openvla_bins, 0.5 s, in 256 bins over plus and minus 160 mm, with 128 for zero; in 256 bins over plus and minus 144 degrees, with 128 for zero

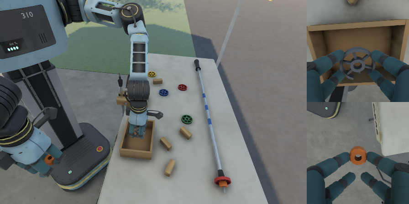R -273 156 402, -9 71 70, 95 27 -15, 22, tips 18 -19 131, 19 20 131, -19 12 129, -19 -12 129. L -61 120 681, -6 72 69, -16 68 -72, 39, tips 18 27 131, 19 -28 131, -19 -29 131, -19 28 131. Base. Camera 1399, 6 -72 -69

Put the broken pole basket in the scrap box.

128 128 128 128 128 128 16 128 128 128 128 128 128 128 128 128 128 128 128 126 151 150 128 128 128 56 128 128 128 128 128 128 128 128 128 128 128 128 128 128 128
